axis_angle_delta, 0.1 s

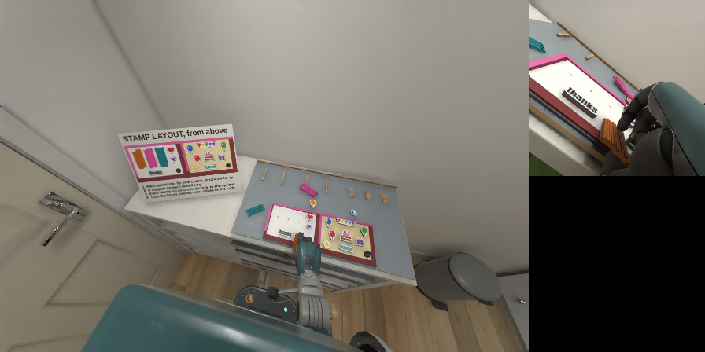R 317 -65 28, 50 6 -86, 86 12 50, 13, tips 17 27 107, 17 66 108, 6 44 74, -10 40 66, -21 39 60. Base. Head 14 54. Camera 120 16 697, 57 14 -81, 24 -97 0

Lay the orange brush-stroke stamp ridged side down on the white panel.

position: 0.2 0.0 1.8; rotation: -0.82 -0.54 0.17 0.1; gripper: 0.7; thumb: 0.0 0.3 0.0; index: 0.1 -0.6 0.0; middle: 0.0 0.0 0.0; ring: 0.0 0.0 0.0; little: -0.1 0.0 0.0
